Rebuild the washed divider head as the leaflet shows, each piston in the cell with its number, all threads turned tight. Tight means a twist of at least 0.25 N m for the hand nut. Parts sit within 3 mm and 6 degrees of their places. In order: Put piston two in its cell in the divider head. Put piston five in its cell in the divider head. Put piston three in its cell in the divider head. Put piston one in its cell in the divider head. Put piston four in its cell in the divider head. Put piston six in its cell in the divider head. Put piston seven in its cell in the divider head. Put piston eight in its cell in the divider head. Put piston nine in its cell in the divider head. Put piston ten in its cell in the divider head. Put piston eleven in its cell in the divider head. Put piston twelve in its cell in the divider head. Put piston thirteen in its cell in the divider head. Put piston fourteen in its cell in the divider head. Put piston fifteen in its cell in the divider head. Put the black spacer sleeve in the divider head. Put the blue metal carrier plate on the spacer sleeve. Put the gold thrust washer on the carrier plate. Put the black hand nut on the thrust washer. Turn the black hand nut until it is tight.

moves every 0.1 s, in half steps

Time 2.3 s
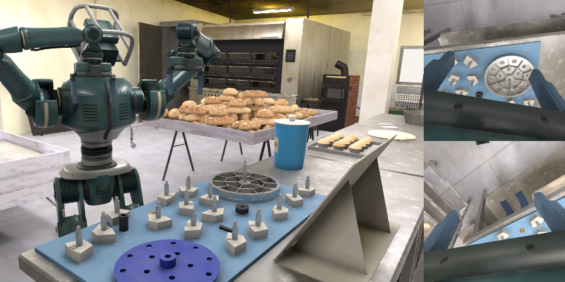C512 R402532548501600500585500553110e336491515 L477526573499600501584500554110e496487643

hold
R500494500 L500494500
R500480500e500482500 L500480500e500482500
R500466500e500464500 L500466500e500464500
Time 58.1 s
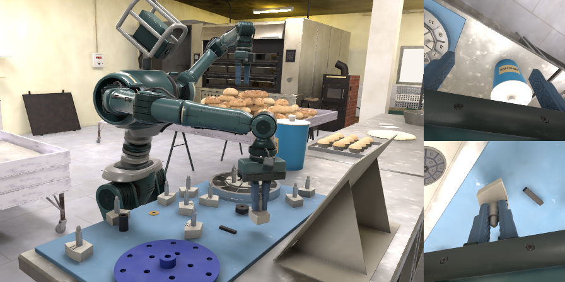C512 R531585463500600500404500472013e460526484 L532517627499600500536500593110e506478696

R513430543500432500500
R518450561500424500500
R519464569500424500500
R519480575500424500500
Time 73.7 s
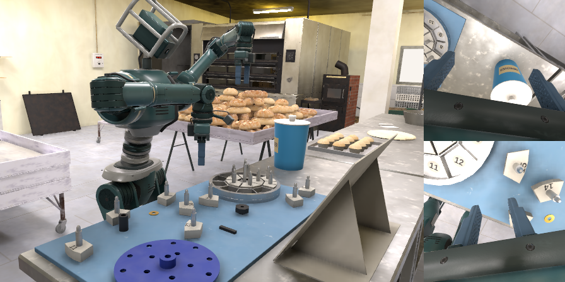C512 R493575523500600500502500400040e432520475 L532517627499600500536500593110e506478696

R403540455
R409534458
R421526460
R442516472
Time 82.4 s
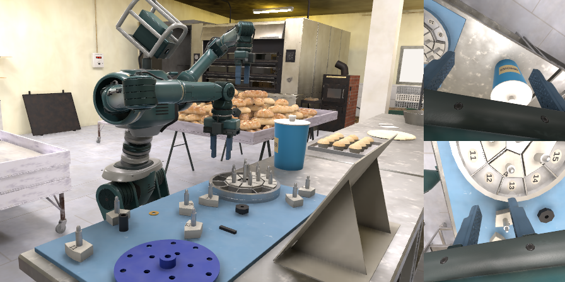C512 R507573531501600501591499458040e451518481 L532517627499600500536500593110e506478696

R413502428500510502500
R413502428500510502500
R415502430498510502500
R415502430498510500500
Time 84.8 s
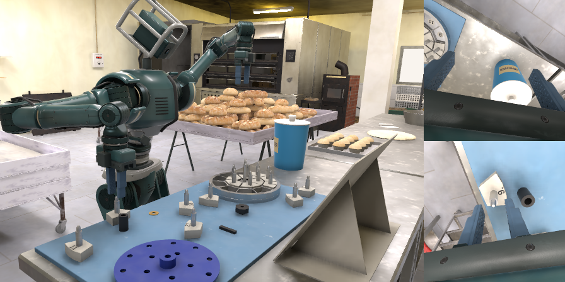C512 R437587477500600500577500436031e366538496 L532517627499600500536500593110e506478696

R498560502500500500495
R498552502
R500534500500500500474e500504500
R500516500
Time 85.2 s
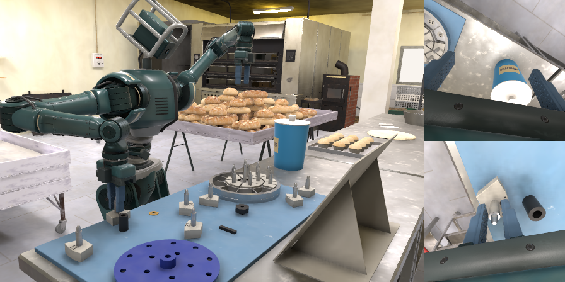C512 R437597477499600500577501436017e366537496 L532517627499600500536500593110e506478696

hold
hold
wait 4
R500498500
R500484500
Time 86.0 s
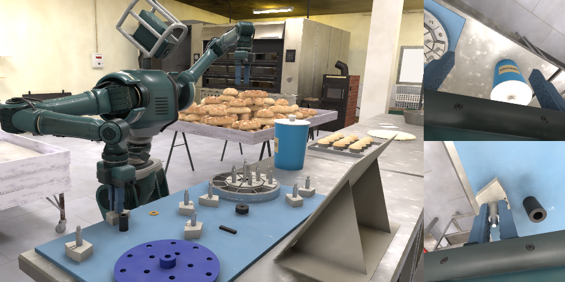C512 R437598477500600500577500436013e365538496 L532517627499600500536500593110e506478696

R502462500500498500500
R506430504500492500500
R513408511500484500500e515502487
R528404526500468500500e528500474
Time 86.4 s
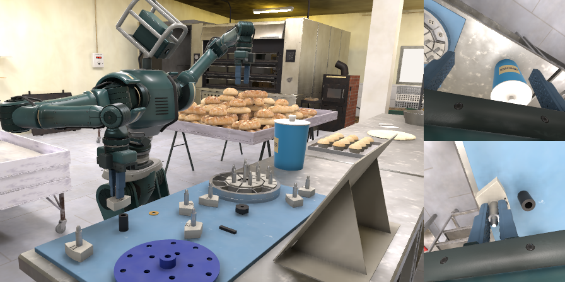C512 R438585478500600500580500440013e366537495 L532517627499600500536500593110e506478696

R545414541500456500500e549492459
R564440557500450502500e566482446
R576466567500448502500
R581486574502448500500
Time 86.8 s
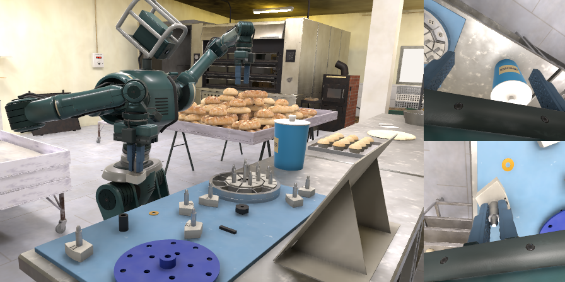C512 R451572488499600499596501471013e379534485 L532517627499600500536500593110e506478696

R583496576502450500500
R585502578502450500500
R583502576502448498500
R581500576502450498500e614464476
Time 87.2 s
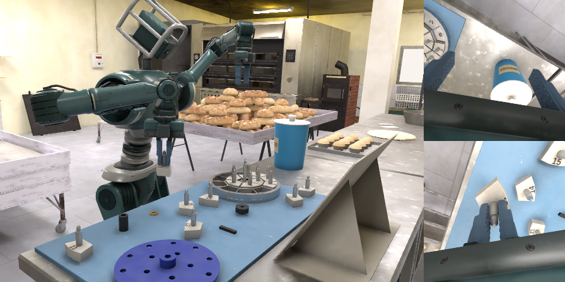C512 R468571504499600500600501508013e401528476 L532517627499600500536500593110e506478696

R581500576502450498500
R583500578500450498500
R581502578502450500500
R583500580502448500500
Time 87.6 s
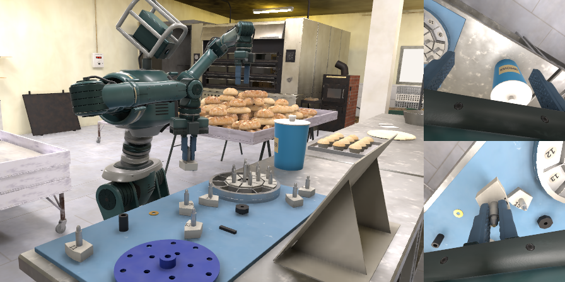C512 R485571520499600500591501543013e427521474 L532517627499600500536500593110e506478696

R581500580502450498500
R579500580500450498500
R579500580500450498500e611484546
R579500580502450498500e605488553
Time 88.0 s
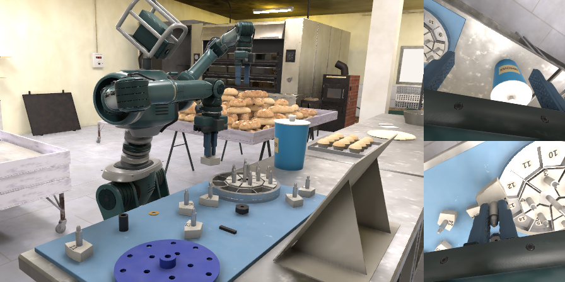C512 R502571536499600499569501572013e452518481 L532517627499600500536500593110e506478696

R579500580502450498500e598490561
R579500580500450500500
R579500580500450498500
R579502582502450498500
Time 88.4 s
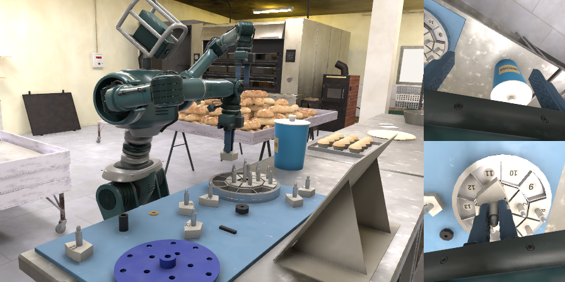C512 R518571553499600499539501592013e472517495 L532517627499600500536500593110e506478696

R573506577502454498500
R558518562500470498500
R541534541500486498500
R521556519
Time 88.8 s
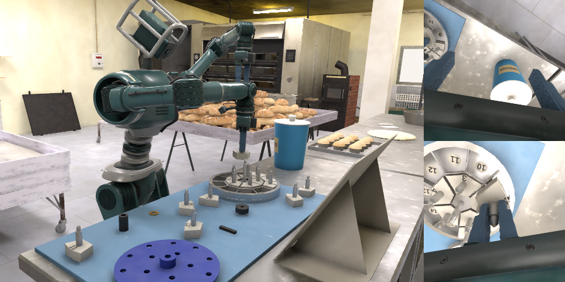C512 R530574565499600500517501599013e484520508 L532517627499600500536500593110e506478696

R508570505
R500560498500500500500
R500538498
R500516500
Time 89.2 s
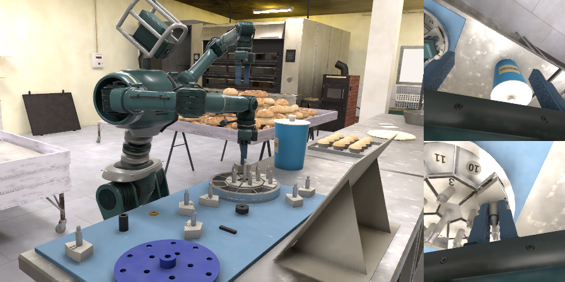C512 R532587566499600500516500599013e485526509 L532517627499600500536500593110e506478696

hold
hold
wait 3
R500502498
R502504498500500498500
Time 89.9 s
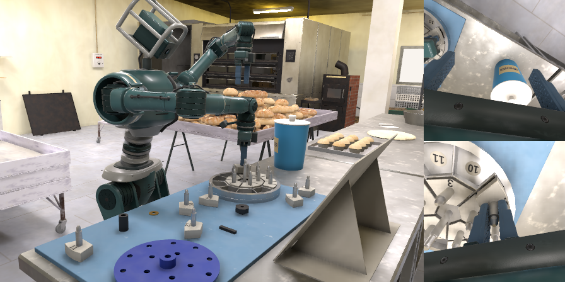C512 R532588566500600500516500599013e485526509 L532517627499600500536500593110e506478696

R502508498
R500508500500502500500
R500510500
R500510500
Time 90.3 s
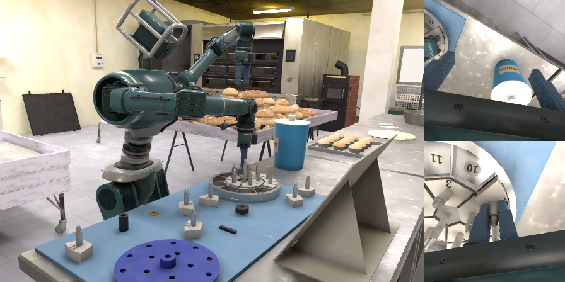C512 R532590566500600500517500599013e485527509 L532517627499600500536500593110e506478696

R500510500
R500510500
R500510500
R500510500
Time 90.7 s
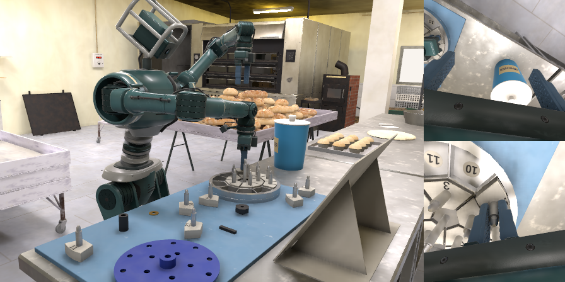C512 R532592566500600500517500599013e485528509 L532517627499600500536500593110e506478696

R500510500
R500510500
R500508500
hold
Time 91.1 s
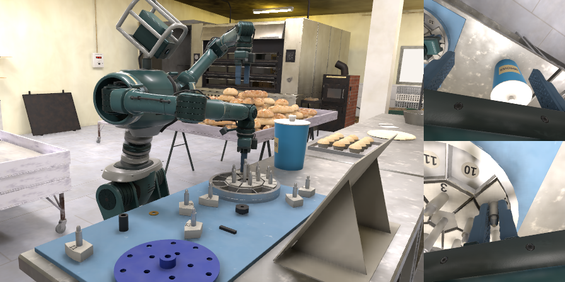C512 R532594566500600500517500599013e485529509 L532517627499600500536500593110e506478696

R500502500
hold
hold
R500502500502500500512
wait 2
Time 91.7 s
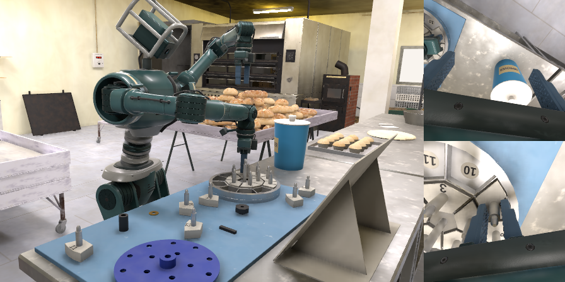C512 R532595566500600500517500599025e485530509 L532517627499600500536500593110e506478696

R500496500
R500484500
R500466500
R502438496500504500500
